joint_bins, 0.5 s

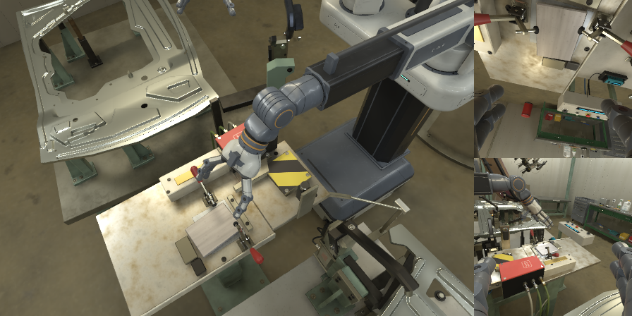R joints 36 96 86 80 -95 -5, 586 -261 336, 52 83 -17, 85 -49 19, 126, tips 0 -75 146, 12 74 147, -12 74 147. L joints 2 96 194 -2 -57 -80, 815 201 200, 63 4 -78, -17 98 -9, 109, tips 0 64 146, 12 -63 147, -12 -62 147. Torso joints 715. Camera 896 520 863, -21 -49 -85, -86 51 -8

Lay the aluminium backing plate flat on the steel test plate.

128 128 128 128 128 128 255 128 128 128 128 128 128 128 128 128 128 133 118 128 127 128 221 128 128 128 128 128 128 128 128 128 128
